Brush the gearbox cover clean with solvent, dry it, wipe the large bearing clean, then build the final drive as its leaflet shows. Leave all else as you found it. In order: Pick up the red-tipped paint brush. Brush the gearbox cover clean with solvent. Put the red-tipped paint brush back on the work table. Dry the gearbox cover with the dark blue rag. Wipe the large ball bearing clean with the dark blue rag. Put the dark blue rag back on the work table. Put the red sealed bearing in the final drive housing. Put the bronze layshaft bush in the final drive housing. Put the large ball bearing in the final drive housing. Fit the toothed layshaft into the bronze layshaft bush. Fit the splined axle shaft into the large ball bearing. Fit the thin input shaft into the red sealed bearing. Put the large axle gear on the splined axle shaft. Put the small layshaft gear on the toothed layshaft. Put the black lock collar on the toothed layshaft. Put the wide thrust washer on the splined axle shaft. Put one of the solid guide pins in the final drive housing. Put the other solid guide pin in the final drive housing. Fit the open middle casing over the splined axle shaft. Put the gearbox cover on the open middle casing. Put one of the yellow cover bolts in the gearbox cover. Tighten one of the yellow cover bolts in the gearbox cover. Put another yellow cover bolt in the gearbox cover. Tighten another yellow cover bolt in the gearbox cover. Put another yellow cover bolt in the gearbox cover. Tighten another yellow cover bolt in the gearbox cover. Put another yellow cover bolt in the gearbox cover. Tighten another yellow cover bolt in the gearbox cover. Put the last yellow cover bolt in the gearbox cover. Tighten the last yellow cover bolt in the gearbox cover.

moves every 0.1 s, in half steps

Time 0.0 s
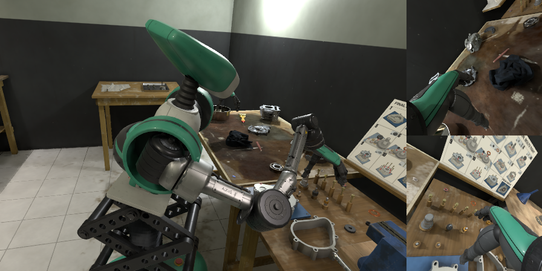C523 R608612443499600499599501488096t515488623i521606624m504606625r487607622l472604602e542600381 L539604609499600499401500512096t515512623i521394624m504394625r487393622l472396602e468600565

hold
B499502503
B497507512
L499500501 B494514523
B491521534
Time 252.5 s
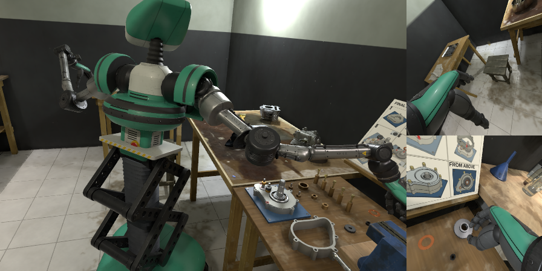C523 R654620409511599512575500434015t515532624i524561626m506563625r490541566l479539560e545576424 L329586629501600499449500414096t515512623i521394624m504394625r487393622l472396602e345588554

Rt500504500i500494500m500495500
Rt500504500i500494500m500495500
Rt500504500i500494500m500495500
Rt500504500i500494500m500495500
Rt500504500m500495500
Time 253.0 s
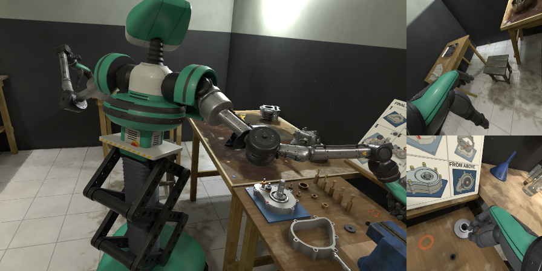C523 R654620409511599512575500434001t515538624i524552626m506555625r490541566l479539560e545576424 L330586629501600499449500414096t515512623i521394624m504394625r487393622l472396602e345589554

R500498500t500504500m500495500 L500502500
Rt500505500e500506500 L500510500e505514509
R500498500t500508497i499496498m500496498r500500499l500500499e500516500 L500520500e511526515
R500498500t501514495i498493497m499494497r500500497l500500497e501524501 L501528501e512536519
Rt501513495i498493497m499493497l501500497e503528503 L501530501499500501500e510540517
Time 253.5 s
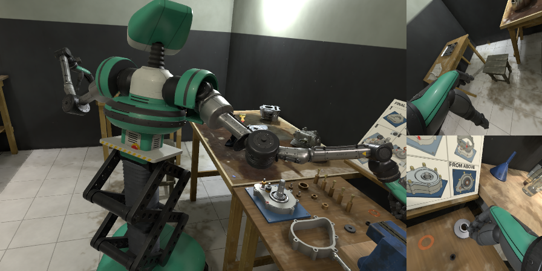C523 R654620409511599512575500434000t515543624i524550625m506550625r490541564l479539558e545578424 L330591630501600499449500414096t515512623i521394624m504394625r487393622l472396602e347593556

Rt501505498i499497499m500497499r500500497l501501497e503532503 L501536501e510544517
Rt500502499i499498499m500499499r500500497l501501497e504532504 L500536500e510546517
R500498500m500499499e504530504 L499534499e509542516
R500500500r500501498l500501498e504526504 L499528499e509538516
Rl500501500e504520504 L499520499e508528515
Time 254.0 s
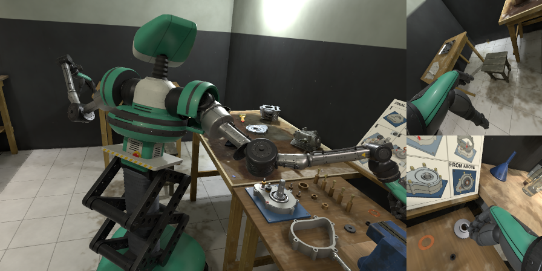C523 R654620409511599512575500434000t515542624i524550625m506551625r490541560l479540554e546586426 L330600630500600499449499414096t515512623i521394624m504394625r487393622l472396602e349605560

R499502499 L500512500501500499500e507518510
R500500500 L499504499e504508504
hold
hold
hold
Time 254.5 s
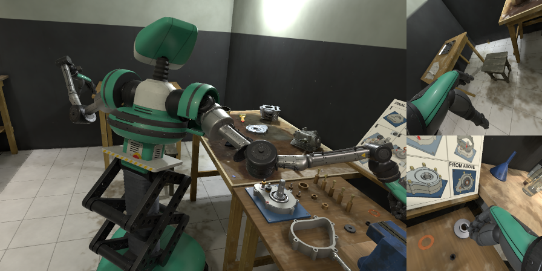C523 R654620409511599512575500434000t515542624i524550625m506551625r490542560l479541555e547588426 L329600629501600500449500414096t515512623i521394624m504394625r487393622l472396602e350607562

R501502499499498501500
R511512498496492504500t500498501i500503501m500504501r500500501
R521526497490484507500t500481503i502519503m501520503r500499503l500500502
R530536494485478511500t500466502i502536502m501537502r500499505l500500503
R533540495483474510500t500462499i500533500m500537499r500499505l500500502
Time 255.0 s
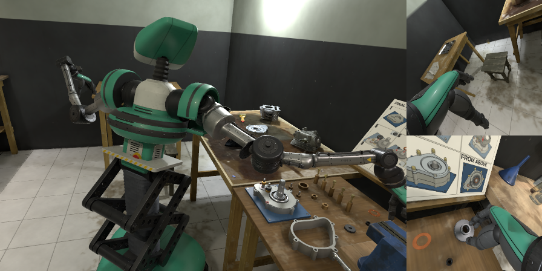C523 R659626408503600505583501444044t515518627i526576628m507578628r490540564l479541557e552585429 L329601629501600499449500414096t515512623i521394624m504394625r487393622l472396602e350607562

R529538496485480508500i498520498r500500502l500500502
R522534494491486505500t500488498i498512498r500500501
R512520495l500499501
R504506499497498500500l500499501
hold
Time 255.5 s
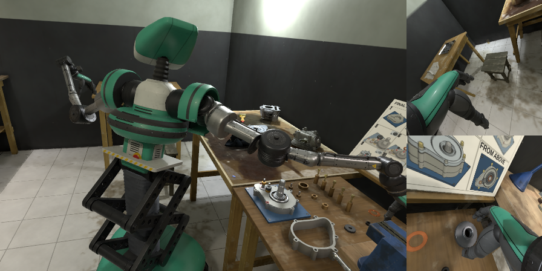C523 R662632406499600499587500451079t515500624i523594626m507594625r490540566l478540559e558582436 L329601629501600499449500414096t515512623i521394624m504394625r487393622l472396602e350607562

L500500500
R499502499l501499501
R500514500
R501528499
R501530499
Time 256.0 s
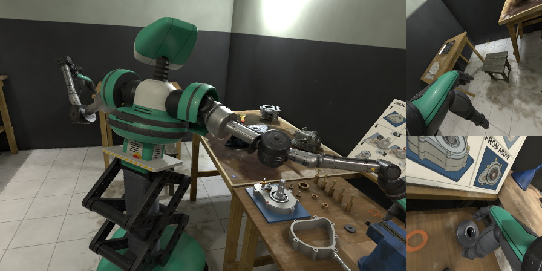C523 R662636406499600499587500451079t515500624i523594626m507594625r490540566l479539560e558583436 L330601629501600499449500414096t515512623i521394624m504394625r487393622l472396602e350607562

R500524500
R500514500
hold
hold
hold
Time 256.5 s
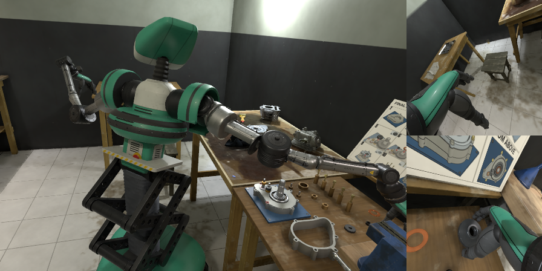C523 R663638406499600499587500451079t515500624i523594626m507594625r490540566l479539560e559583437 L330601629501600499449500414096t515512623i521394624m504394625r487393622l472396602e350607562

R500502500
R500506500
R500508500
R500500500
hold
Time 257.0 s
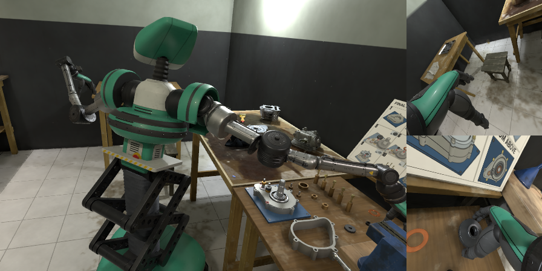C523 R663639406500600499587500451079t515500624i523594626m506594625r490540566l479539560e559584437 L329601629501600499449500414096t515512623i521394624m504394625r487393622l472396602e350607562

hold
hold
hold
hold
Rt500502500m500498500
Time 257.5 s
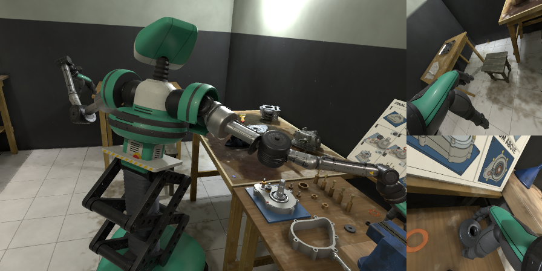C523 R663639406499600499587500451079t515500624i523594626m506594625r490540566l479539560e559584437 L329601629501600499449500414096t515512623i521394624m504394625r487393622l472396602e350607562

Rt500505500i500497500m500495500
hold
Rt500505500m500495500
Rt500505500i500497500m500495500
Rt500505500m500495500
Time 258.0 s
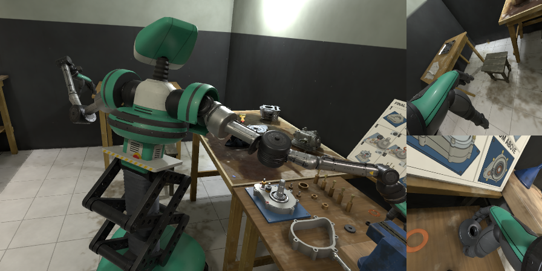C523 R663639406499600499587500451068t515506624i523590626m506588625r490540566l479539560e559583437 L329601629501600499449500414096t515512623i521394624m504394625r487393622l472396602e350607562

Rt500499500i500497500m500495500
Rt500499500i500497500m500501500
hold
Ri500497500m500501500
R500502500t500507500i500499500m500496500l500500499
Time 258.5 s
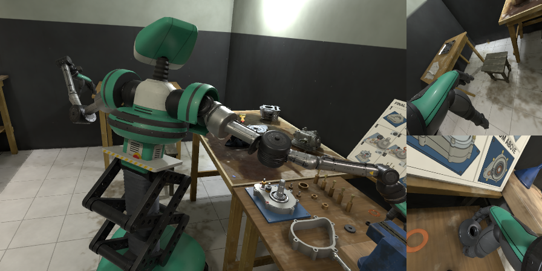C523 R663639406499600499587500451068t515505624i524587626m506588625r490540566l479539560e559583437 L330601629501600499449500414096t515512623i521394624m504394625r487393622l472396602e350607562

Rt501515500i500495500m500492500r500500497l500500498
Rt501522499i499491500m500489499l501500497
R499504499r500500497
Rt501520498i499490499m500488498r500500497l501500497
R499502499
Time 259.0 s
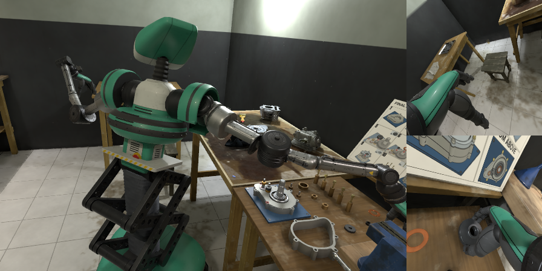C523 R663639406500600499587500451064t515508625i523587625m506587625r491540561l480539556e559584437 L329601629501600499449500414096t515512623i521394624m504394625r487393622l472396602e350607562

Rr500500497l500500498
Rr500500497l500500498
hold
Rt500520498r499501498l500501498
R500500500
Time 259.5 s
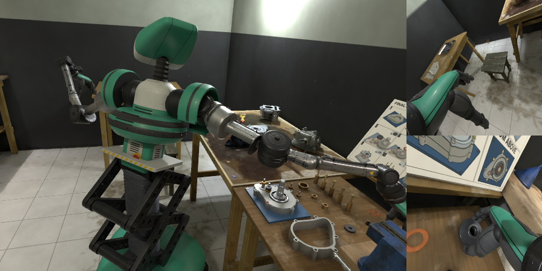C523 R663639406499600499587500451064t515508625i524587625m506587625r490540558l479540553e559584437 L329601629501600499449500414096t515512623i521394624m504394625r487393622l472396602e350607562

R499498501
R496490501r500501499l500501499
R494476503
R480446510501496499500
R461418517500492500500r500501499l500501499
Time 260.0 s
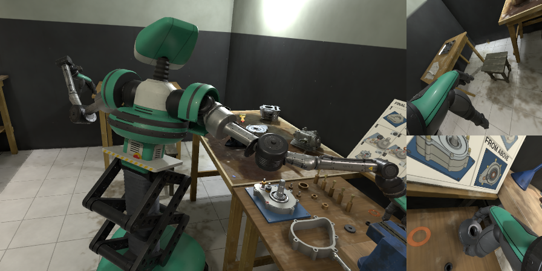C523 R660632408499600499588500453064t515508624i524586625m506587625r490541557l478541552e555584433 L330600629501600499449500414096t515512623i521394624m504394625r487393622l472396602e350607562

R441396518500490500500
R431392525500486500500
R415412531501476501500e431516454
R403440536501466501500
R399468538501462501500
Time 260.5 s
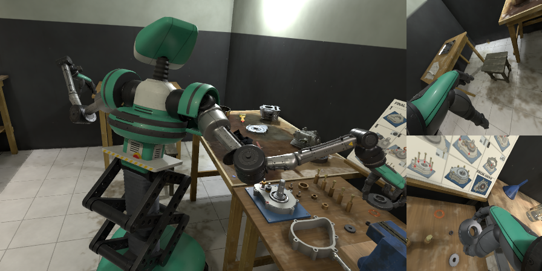C523 R639611415500600499596500471064t515508624i523586625m506586625r490542556l478542551e537590420 L330600629501600500449500414096t515512623i521394624m504394625r487393622l472396602e350607562

R400484539501460501500
R403492539503460503500
R406494539503460503500e428526487
R406494539503460503500e428522489
R405494538501460501500
